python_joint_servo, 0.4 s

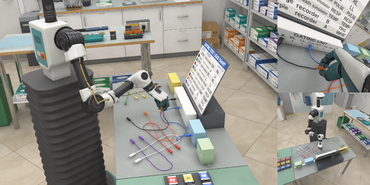R joints -7 26 109 -6 -81 67, 388 -421 68, 7 5 -100, 54 -84 -1, 7, tips 15 36 124, 24 57 125, 6 58 125, -10 43 56, -22 42 51. Torso joints 450. Base. Camera -673 -1648 969, 53 72 -44, 79 -61 -6
arm.servo_j([-0.124, 0.451, 1.907, -0.100, -1.412, 1.175])
arm.gripper.move(0.007)
arm.move_thumb(0.015, 0.036, 0.124)
arm.move_index(0.024, 0.057, 0.125)
arm.move_middle(0.006, 0.058, 0.125)
arm.move_ring(-0.010, 0.043, 0.056)
arm.move_little(-0.022, 0.042, 0.051)
torso.move(0.450)
base.move(0.000, 0.000, 0.000)

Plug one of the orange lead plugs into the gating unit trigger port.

arm.servo_j([0.045, 0.385, 1.726, -0.257, -1.652, 1.494])
arm.gripper.move(0.000)
arm.move_thumb(0.018, 0.059, 0.115)
arm.move_index(0.022, 0.045, 0.121)
arm.move_middle(0.005, 0.047, 0.120)
arm.move_ring(-0.011, 0.043, 0.056)
arm.move_little(-0.021, 0.042, 0.051)
